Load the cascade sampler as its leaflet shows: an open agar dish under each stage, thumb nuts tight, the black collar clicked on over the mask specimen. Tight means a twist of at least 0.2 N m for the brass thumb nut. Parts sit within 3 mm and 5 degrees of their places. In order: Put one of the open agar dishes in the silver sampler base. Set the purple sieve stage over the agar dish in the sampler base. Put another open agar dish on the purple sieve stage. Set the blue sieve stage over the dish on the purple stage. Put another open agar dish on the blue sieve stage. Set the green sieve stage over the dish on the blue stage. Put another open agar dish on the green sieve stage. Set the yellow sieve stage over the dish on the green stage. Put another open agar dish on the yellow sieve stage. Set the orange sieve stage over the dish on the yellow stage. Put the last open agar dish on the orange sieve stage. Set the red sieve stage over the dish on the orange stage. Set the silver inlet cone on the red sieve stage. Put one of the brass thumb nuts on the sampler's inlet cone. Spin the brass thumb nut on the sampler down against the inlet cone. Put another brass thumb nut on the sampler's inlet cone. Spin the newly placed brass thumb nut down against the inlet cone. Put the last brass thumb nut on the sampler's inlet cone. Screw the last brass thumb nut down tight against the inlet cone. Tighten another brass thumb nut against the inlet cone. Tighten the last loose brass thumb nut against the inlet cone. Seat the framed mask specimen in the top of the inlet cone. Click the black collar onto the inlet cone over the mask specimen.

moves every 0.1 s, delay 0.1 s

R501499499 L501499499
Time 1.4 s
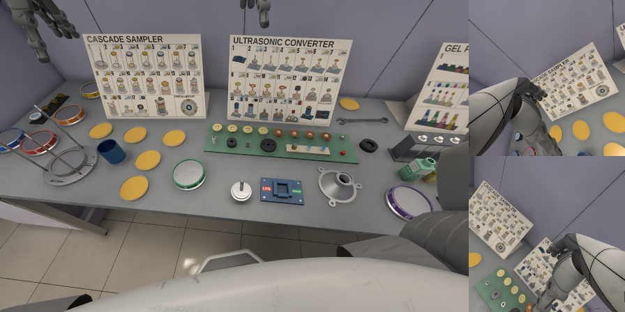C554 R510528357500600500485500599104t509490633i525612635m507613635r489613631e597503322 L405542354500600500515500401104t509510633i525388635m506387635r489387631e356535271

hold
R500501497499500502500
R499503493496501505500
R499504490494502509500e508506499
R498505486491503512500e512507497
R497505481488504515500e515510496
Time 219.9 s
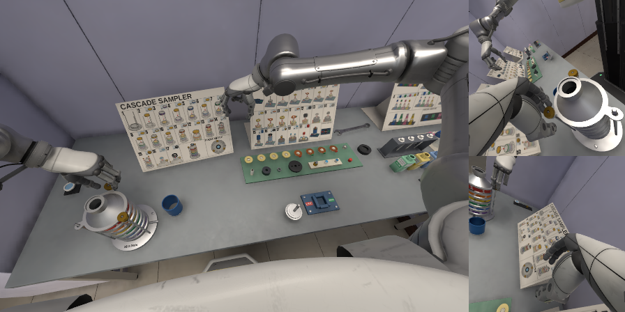C554 R504603367500600500407500537057t513514634i525588636m507588635r489544571e609539326 L404619306500600500402500482031t515472634i526424635m507424636r489456571e345564225

L517500508i500502500
L501499523
L485499522i500499501
L478499510t501493499i500499500
L486498489t500498500
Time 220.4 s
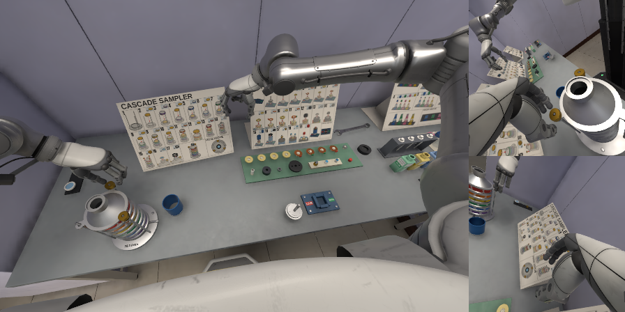C554 R504604367500600500407500537057t513514634i525588636m507588635r489544571e609539326 L405619311500600500402500483031t515473634i526426636m507426635r489456571e346568230

L500498475
L508499482i500505499
L511499498i500507499
L508500504i500502500
L504500503
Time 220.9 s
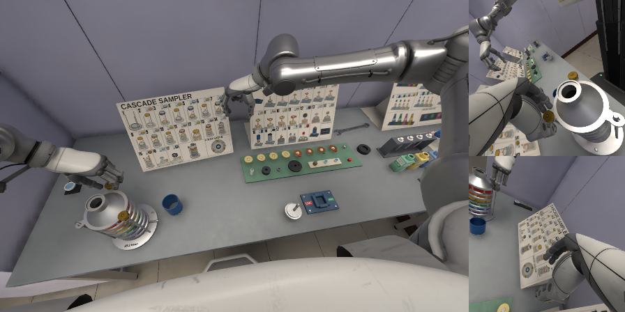C554 R504603367500600500407500537057t513514634i525588636m507588635r489544571e609539327 L406619307500600500402500482029t515472634i526427635m507426636r489456571e345564226

Li500499500
hold
hold
hold
L501488499t500503500i500497500m500497500
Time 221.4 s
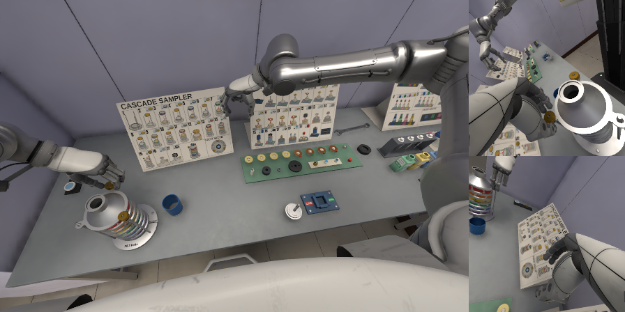C554 R504603367500600500407500537057t513514634i525588636m507588635r489544571e609539326 L406619307500600500402500483030t515472634i526427635m507426635r489456571e345565227

L501476500500499500500t499507500i500493500m500493500
L500462499500498500500t498509500i500490500m500490500e497474501
L498455500500495500500t498511500i500489500m500489500
L487462507500490500500t499509500i500491500m500491500
L475478514500485500500
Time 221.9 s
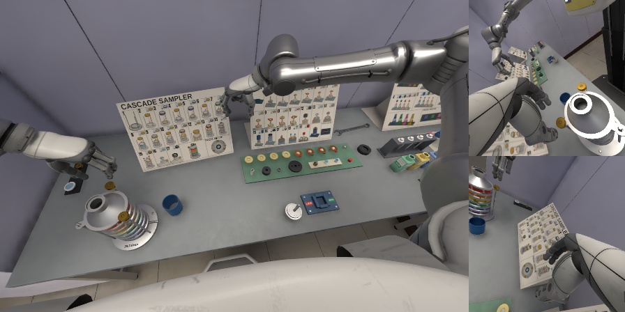C554 R504603367500600500407500537057t513514634i525588636m507588635r489544571e609540326 L406605307499600500402500479049t513482634i526416635m507416636r489456571e344555226

L466497519500482499500
L462511521500482500500
L461517522500482500500
L461517522500481501500
L462518521500481501500
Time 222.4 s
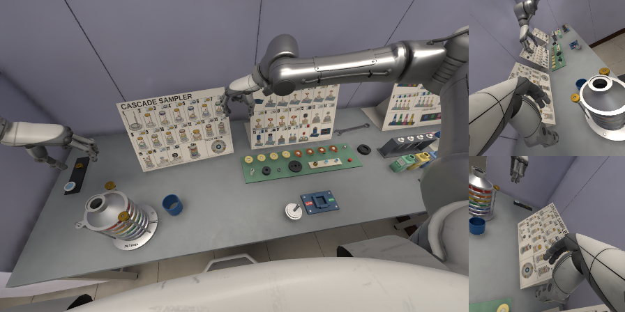C554 R504603367500600500407500537057t513514634i525588636m507588635r489544571e610540326 L386605319501600499415500447060t512487634i526411635m507411635r489456571e345552223

L463518521501482501500
L463518521501482501500
L462518522501482501500
L462517522501482502500
L462518522500481502500
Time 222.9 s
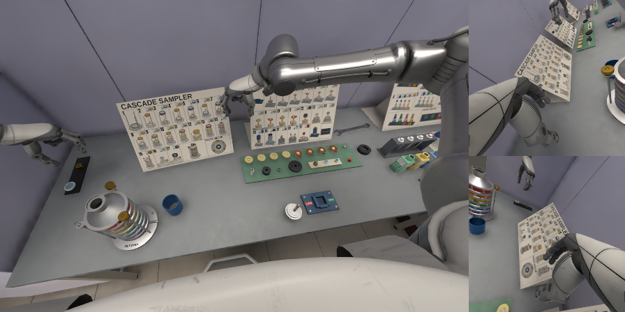C554 R504603367500600500407500537057t513514634i525588636m507588635r489544571e610540326 L365615331501600499437500422060t512487634i526411635m507411635r489456571e345559226

L462518521500481501500
L462518521501482501500
L463517522501482502500
L463518522501481502500
L464521521501481502500
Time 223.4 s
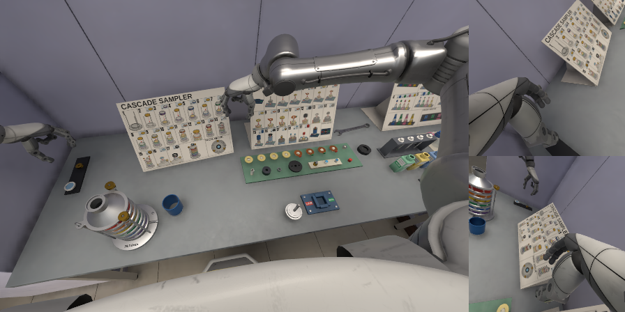C554 R504603367500600500407500537057t513514634i525588636m507588635r489544571e610540326 L345625343501600499467499406060t512487634i526411635m507411635r489456571e346567233

L466525520501482501500
L471531518500482501500
L476536515500482502500
L483541510501482502500
L490543506501483502500
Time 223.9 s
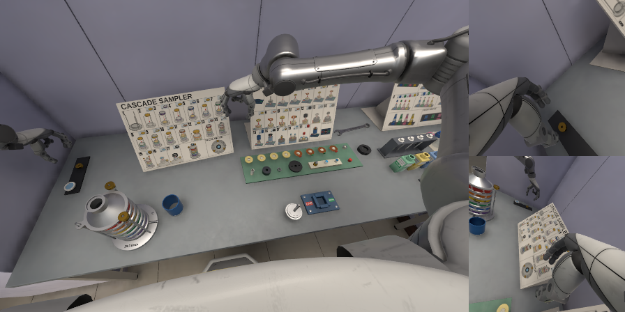C554 R504603367500600500407500537057t513514634i525588636m507588635r489544571e610539326 L329639352502600499496499400060t512487634i526411635m507411635r489456571e351578244

L496538502501488502500
L500528501501493502500
L502515500
hold
hold
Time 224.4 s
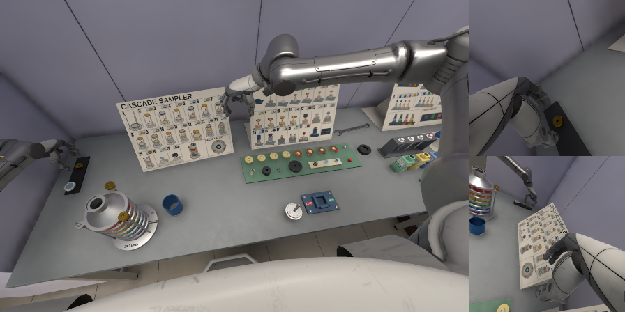C554 R504603367500600500407500537057t513514634i525588636m507588635r489544571e610539326 L326656354500600500515500401060t512487634i526411635m507411635r489456571e355589247

hold
hold
L502504499t501497500i500502500m500502500
L503510499t501494500i500505500m500505500
L502515499t502491500i500509500m500509500
L501518499t502489500i500510500m500510500
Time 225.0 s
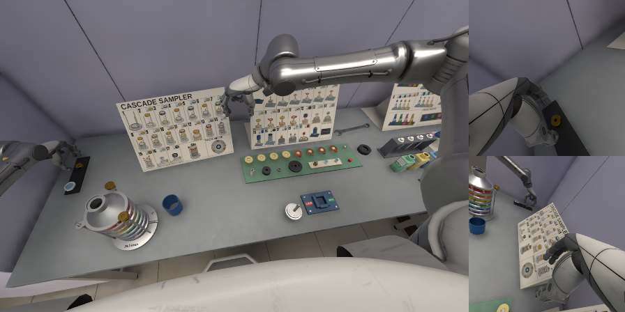C554 R504603367500600500407500537057t513514634i525588636m507588635r489544571e610539326 L326658354500600500515500401055t513484634i526413635m507413636r489456571e356590247

L502515499500500500500t502489500i500511500m500511500
L501510499t502490500i500511500m500511500
L501504500t500497500i500505500m500504500
Lt500493498i499504499m500504498r500500499
Lt500500499i500501500m500502500r500501500
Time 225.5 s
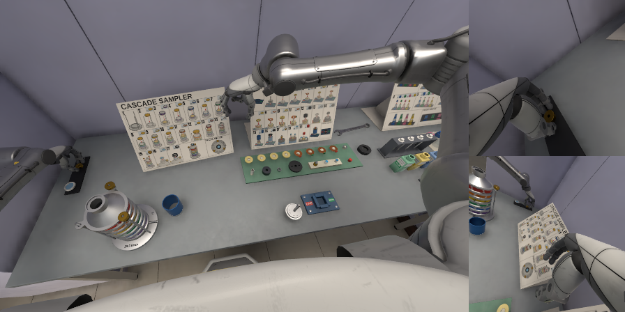C554 R504603367500600500407500537057t513514634i525588636m507588635r489544571e610539326 L326665354500600500515500401025t515470634i526429635m507429636r489456571e358594249

Lt500497500i500504500m500504500
Lr500500501
hold
Lt500494498i499503499m500503499r500499499
Lt501484495i499508498m499508497r500500497
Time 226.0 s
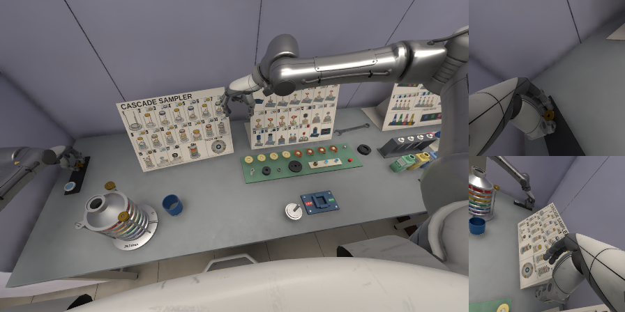C554 R504603367500600500407500537057t513514634i525588636m507588635r489544571e610539326 L326665355500600500515500401020t515468634i526431635m507432635r489457572e358594249

L501497499t502475491i498513496m499512495r500500497
L502488499t502475490i498514495r500500497
L502475499t502474490i497516495m500513495r500500497e493487498
L502461499500498500500t502474490r500500497e489481495
L504451501500497500500t502474490r500500497
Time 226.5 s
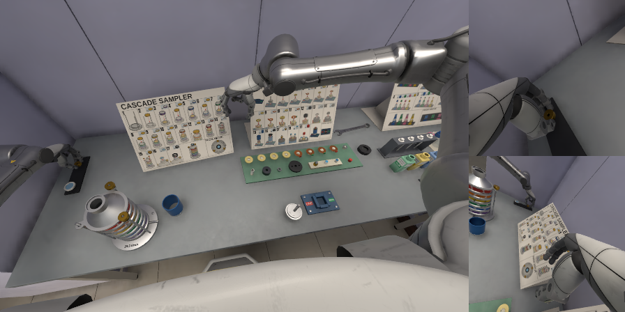C554 R504604367500600500407500537057t513514634i525588636m507588635r489544571e610539326 L326661354500600500515500401015t516465633i526432635m507434635r489456567e357591248

L509448504500496500500t502474490r500499497
L514448508500496500500t502476491i498514495m499511495r500499497
L518449512500495499500t501479492i498513495m499509495r500499497
L521450513500495499500t501480493i499512496m499509496
L522451513500495500500t501481494m499508497r500499498
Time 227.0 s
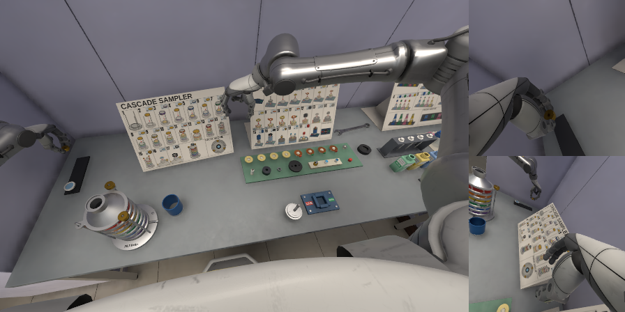C554 R504603367500600500407500537057t513514634i525588636m507588635r489544571e610539326 L330637357500600500522500402016t516465633i525432636m507435635r489455563e352581246

L522451513500495500500t501479493m500508497
L522451513500495500500t501479493r500498499
L522451513500495500500t501480493
L522451514500495500500t501481493i497511496
L522452514499495500500t501481493
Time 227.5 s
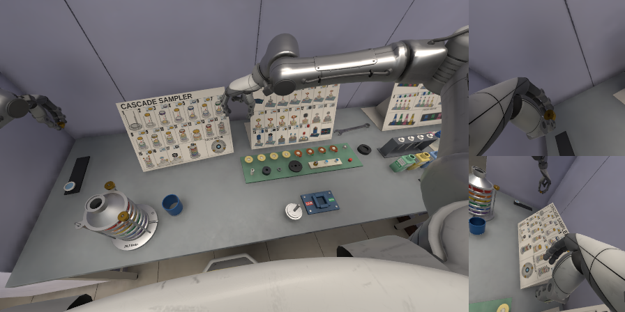C554 R504603367500600500407500537057t513514634i525588636m507588635r489544571e610539326 L343609365500600501532501405016t516466634i527433635m507435635r489453560e351573253

L522452513499496500500t501481493
L521454512500496500500t501478493i498512496m499509496e506481526
L517463509500496500500t501476491i498514495m499510495
L512473506t501475491
L507486503500499500500t501476491
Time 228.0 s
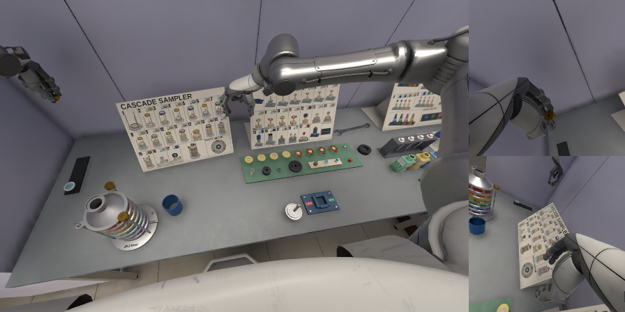C554 R504603367500600500407500537057t513514634i525588636m507588635r489544571e610539326 L352588372500600500539500408016t516466633i526433635m507435635r489453560e353564264

L502495500t501476491
Lt501476491
Lt501476491
Lt501476491
Lt501476491 B496496502
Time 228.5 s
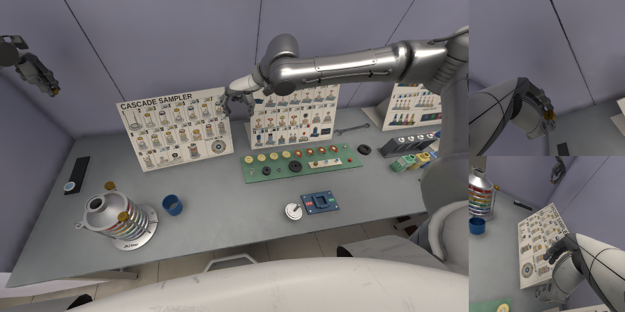C554 R504603367500600500407500537057t513514634i525588636m507588635r489544571e610539326 L354583373500600500541500409015t516465633i526433635m506435635r489453560e354563266

Lt501477492 B489490507
Lt501477492 B482483512
Lt501477491m500509496 B475476516
Lt500477492 B468469520
Lt500477492 B462463523
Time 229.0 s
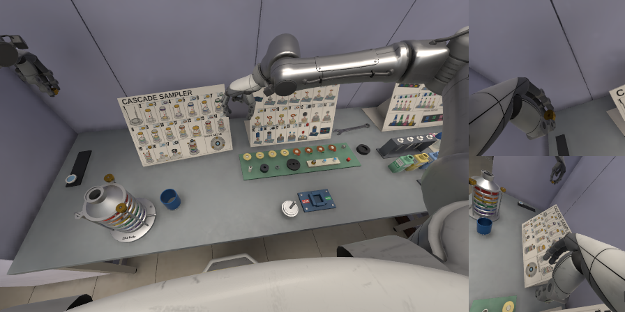C554 R505603366500600500407500537057t513514634i525588636m507588635r489544571e612539324 L355583372500600500541500409015t516466633i526433635m506435634r489453560e356563263

Lt500477492 B458459526
Lt500478492i497513495 B454455529
Lt500478492 B452453530
Lt500478493i498513496m500508497 B451452531
Lt500477492 B451452531
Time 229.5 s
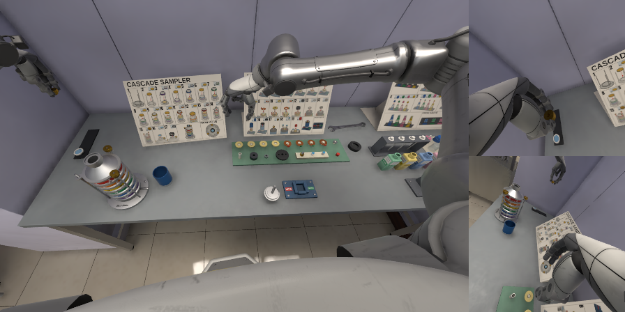C554 R505603366500600500407500537057t513514634i525588636m507588635r489544571e610539325 L354583373500600500541500409016t516466634i525433635m507435635r489453560e354563266

Lt500476491m500509496 B452452530
Lt500478492 B454455529
L502498500t500480493i497512496m499508496 B459460526
Lt500481494 B463464523
Lt499481494m499507497 B469470519
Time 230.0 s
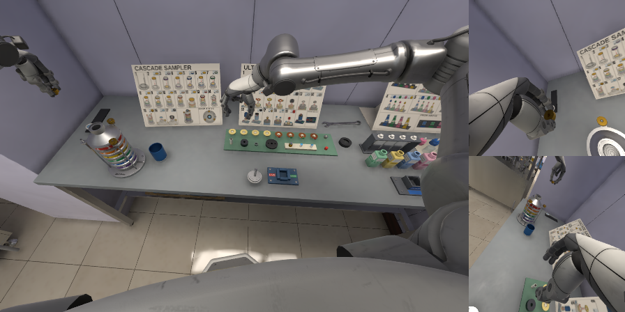C554 R504603367500600500407500537057t513514634i525588636m507588635r489544571e609539327 L354582373500600500541500409016t516466634i526433635m507435635r489453560e353563267

Lt499481494 B475476516
Lt500480493m500507497 B483483511
Lt499480493 B490491506
Lt499481493
Lt499480493m500508497
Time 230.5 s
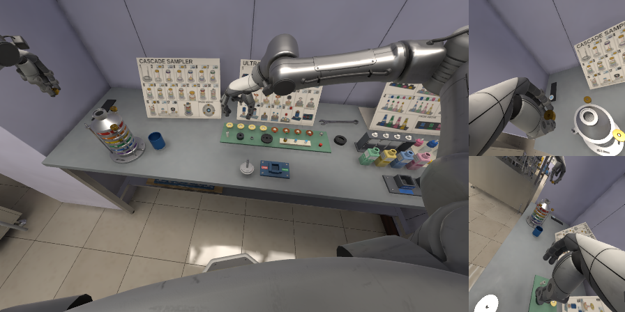C554 R504603367500600500407500537057t513514634i525588636m507588635r489544571e608540327 L354582374500600500541500409016t516466634i526433635m506435635r489453560e353563268

Lt499479493
Lt499478492i498513495
Lt499479492
Lt499479492
Lt499478492m500509496
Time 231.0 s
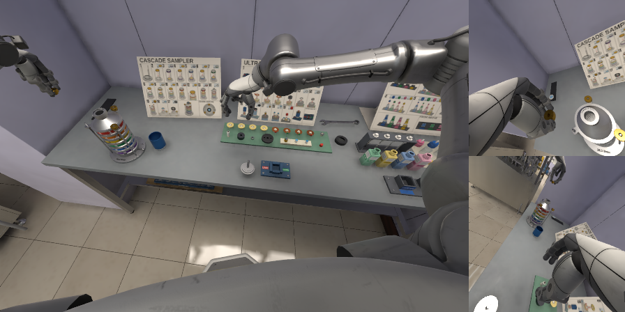C554 R504603366500600500407500537057t513514634i525588636m507588635r489544571e610539325 L354583373500600500541500409016t516466634i526433635m507435635r489453560e354563266

Lt500477492i497514495
Lt500476491m499510495
Lt500476491m499510496
L502499498t500476491
L502508499t500476491i498515495
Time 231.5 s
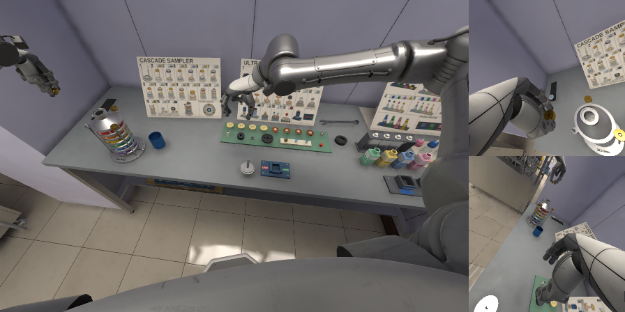C554 R504603366500600500407500537057t513514634i525588636m507588635r489544571e610539325 L354583373500600500541500409015t516466633i526433635m506435635r489453560e354563266

L502520500t499476491
L502536501t499476491
L502546502t499477492i497514495m500509496
L502541501t499478492
L502528500t499478492i497513495
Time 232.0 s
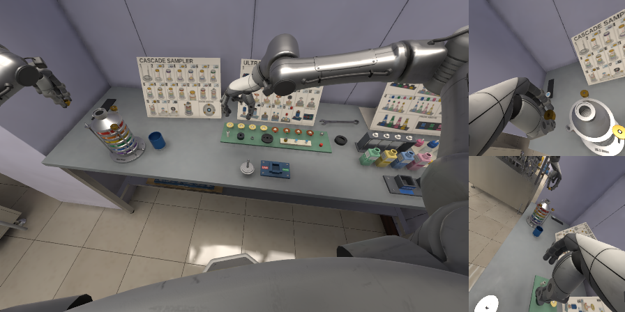C554 R504603367500600500407500537057t513514634i525588636m507588635r489544571e610539326 L354597374500600499541499409015t516466633i526433635m507435635r489453560e355570265

L502514499t499479493m500508497
L502504498t499479493i498513496
Lt499479493
L501498499t499479493
Lt498480493i497512496
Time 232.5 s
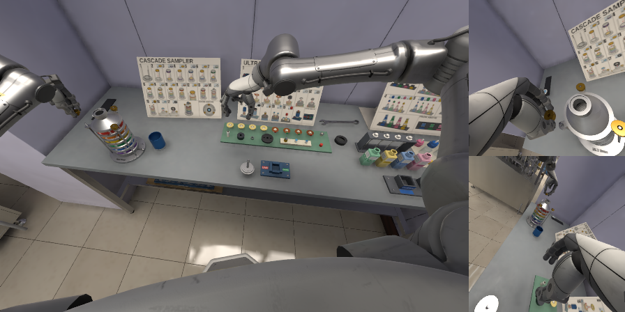C554 R504603367500600500407500537057t513514634i525588636m507588635r489544571e610539326 L355606374500600500541500409016t516466634i526433635m507435635r489453560e356574264

Lt498481494i497511496m499507497
L501499499t498482494
L501507498t498482494
L501516498t498481494
L501520498t499479493i498512496m500508497
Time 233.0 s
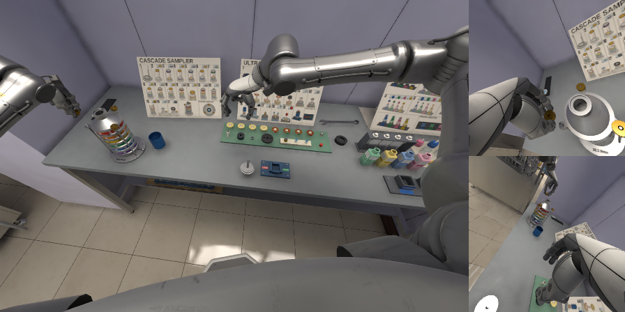C554 R504603367500600500407500537057t513514634i525588636m507588635r489544571e610539326 L355607374500600500541500409016t516466634i525433635m507435635r489453560e356575264

L501520498t499479492i498513495m500508496
L501516498t499479492
L501510499t498479493i498513496
L501507499t499476491i498514495m499509496
L501507499t499474490i498515495m499510496
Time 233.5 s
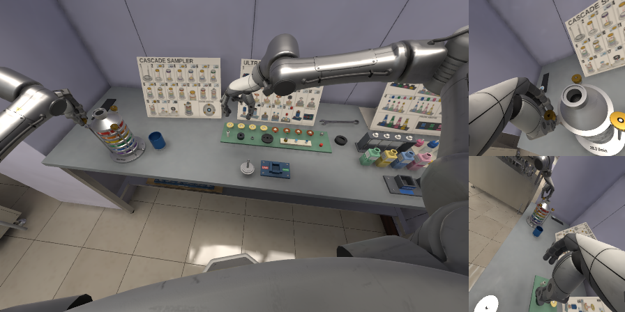C554 R504603367500600500407500537057t513514634i525588636m507588635r489544571e610539326 L355616374500600500541500409016t516466634i525433635m507435635r489453560e357580262

L501504499t498478493i498513496m499508497
Lt498479493m500508497
Lt498479493i497512496m500507497
Lt498480493i498511496
Lt498485495i498509497m500505498
Lt499494498i500503499m500502499
Lt500501500i500499500m500499500
hold
Li500499500m500499500
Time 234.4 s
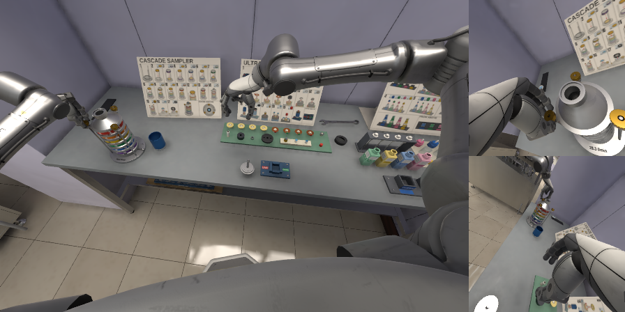C554 R504603367500600500407500537057t513514634i525588636m507588635r489544571e610539326 L355619374500600500541500409019t515468634i526432635m507434635r489453560e357581262

Lt500501500i500499500m500499500
Lt500502500i500497500m500497500
Lt499505500i500495500m500493500r500501503
Lr500501505
Lt500502500r500501506
Lr500501506
Li499500500r500502505
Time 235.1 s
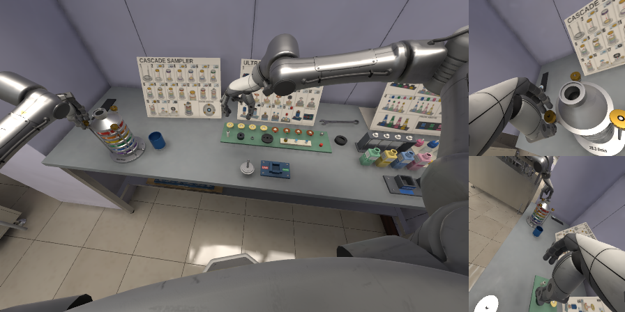C554 R504603367500600500407500537057t513514634i525588636m507588635r489544571e610539326 L355619374500600500541500409030t515473634i526427635m507427635r489454564e357581262

Lr500502504
hold
hold
L495499489r500500501
L491499482
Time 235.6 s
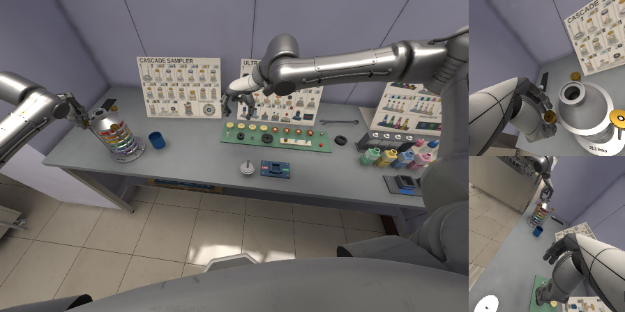C554 R504603367500600500407500537057t513514634i525588636m507588635r489544571e610539326 L355619374500600500541500409030t515473634i525426635m507426635r489456571e357581262

L503498490
L519499505
L518500519500500500500i500507499e511503524
L506499526i500508498
L490498514i500502500
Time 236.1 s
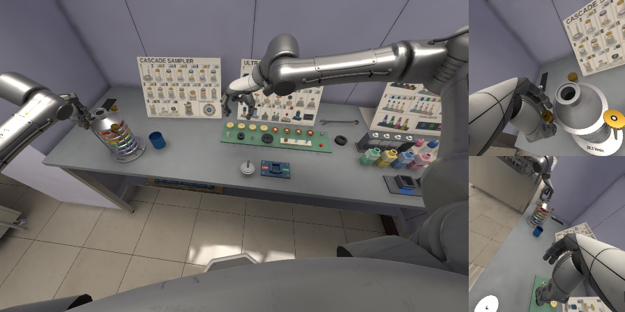C554 R504603367500600500407500537057t513514634i525588636m507588635r489544571e610539326 L357619375500600500541500409030t515473634i525426635m507426635r489456571e357581262

L480499494i500499500
L482499477t501494499
L494499472t502491499
L512500485t501497500
L523499504
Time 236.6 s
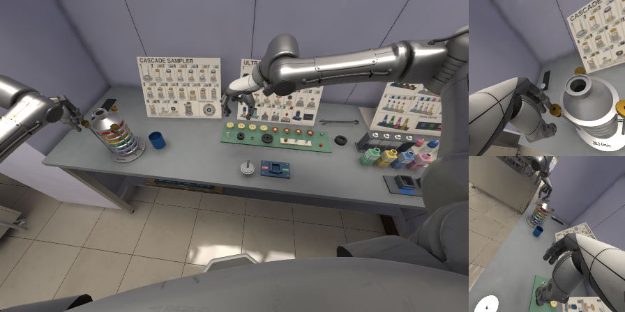C554 R504603367500600500407500537057t513514634i525588636m507588635r489544571e610539326 L352619370500600500541501409030t515472634i526424635m507426635r489456571e356580259

L521499521t500501500
L508499526t500501500i500507499
L490498513i500502500
L478499494
L480499477
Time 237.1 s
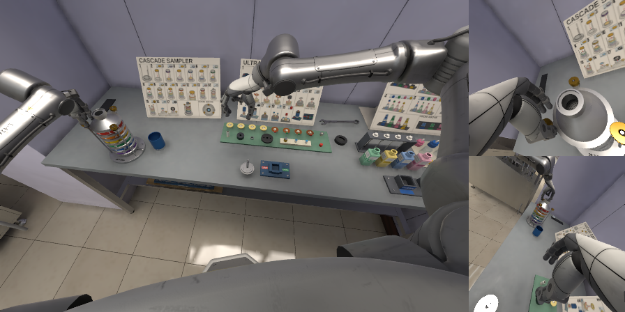C554 R504604366500600500407500537057t513514634i525588636m507588635r489544571e609539325 L354619377500600500541500409036t514479635i526427635m507426635r489456571e358581265

L493499472t501491499e489496476
L512500485t501496500e496500490
L524499504t500499500e505504510
L521499521t500501500
L508498526i500507499
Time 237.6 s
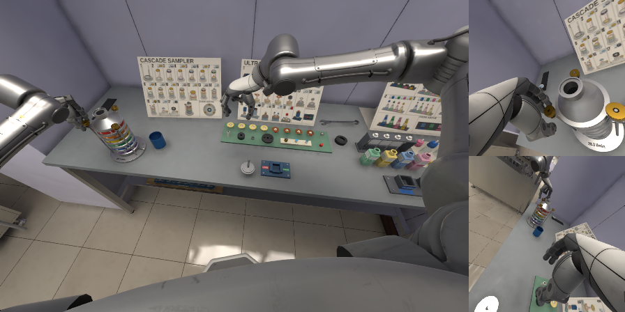C554 R505603367500600500407500537057t513514634i525588636m507588635r489544571e610539326 L357619373500600501541501409031t515471634i526423636m507425635r489456571e356580260

L490498513i500502500
L478499494
L480499477i500499500
L493499472t501492499
L512500485
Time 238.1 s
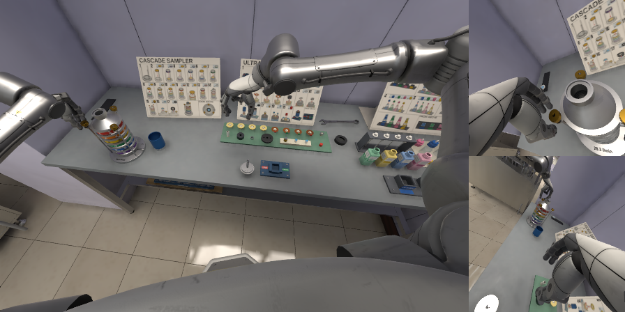C554 R504603366500600500407500537057t513514634i525588636m507588635r489544571e610539326 L351619372500600500541500409031t515474634i526427635m507426635r489456571e356580262

L524499504t500499500
L521499521
L507498526i500507499
L490498513i500502500
L479499494
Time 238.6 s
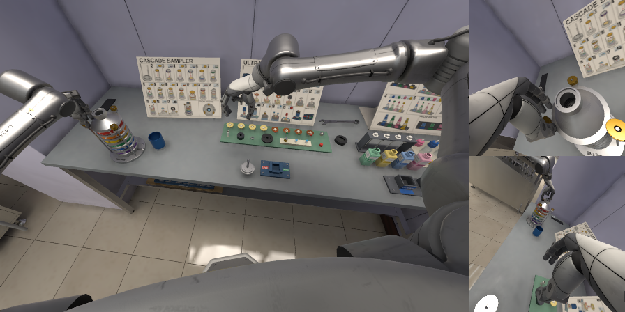C554 R504603367500600500407500537057t513514634i525588636m507588635r489544571e609539325 L356619378500600500541500409032t514474634i526427635m507426635r489456571e358581265

L481499477
L493499472t501492499
L512500485
L524499505t500499500e505502510
L521499521t500501500
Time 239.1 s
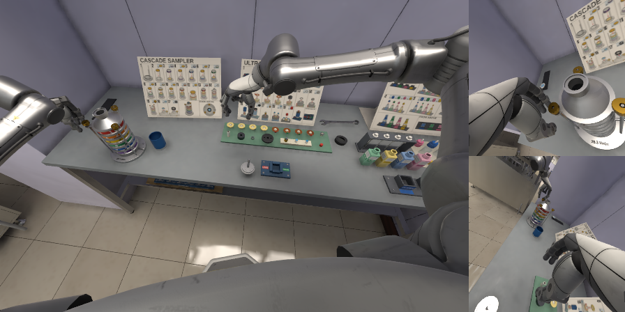C554 R504603367500600500407500537057t513514634i525588636m507588635r489544571e610539326 L353619370500600501541501409031t515472634i525422636m507426635r489456571e356580258

L507498526i500507498
L490498513i500502499
L478499494i500499500
L481499477t501495500i500499501
L494499472t501491499
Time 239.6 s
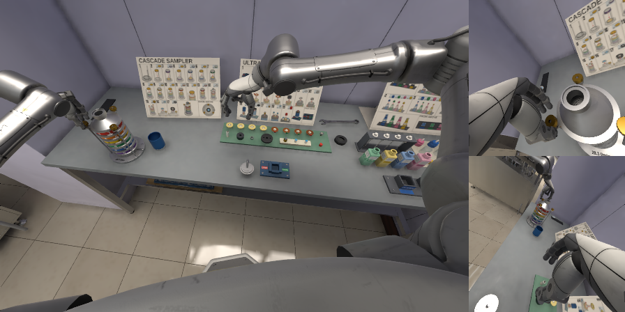C554 R504603366500600500407500537057t513514634i525588636m507588635r489544571e609539325 L351619375500600500541500409035t514477635i526427635m507426635r489456571e357580264

L512500485t501496500
L523499504t500499500
L521499521t500501500
L507499526i500507498
L490498513i500502499
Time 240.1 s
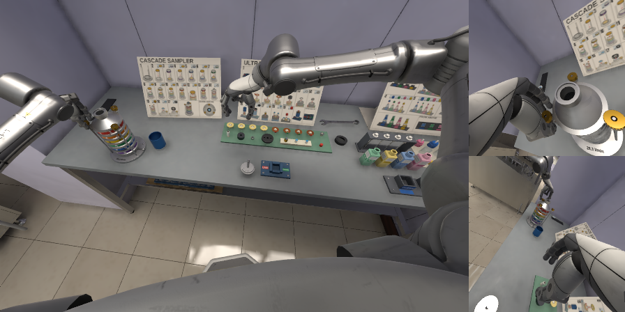C554 R504603367500600500407500537057t513514634i525588636m507588635r489544571e610539326 L357619376500600500541500409030t515472634i526426636m507426635r489456571e357581262

L478498494
L481498477i500499500
L494499472t501492499
L512500485
L523499505t500499500
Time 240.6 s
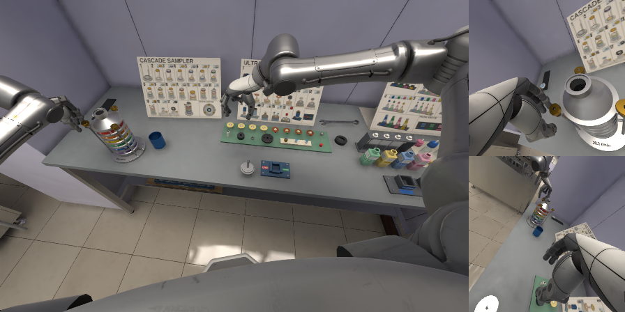C554 R504603367500600500407500537057t513514634i525588636m507588635r489544571e610539326 L351619371500600500541500409030t515473634i526426635m507426635r489456571e356580259

L521500521
L508499526i500507499e512499529
L490498513i500502500
L478498495
L483498483i500499500
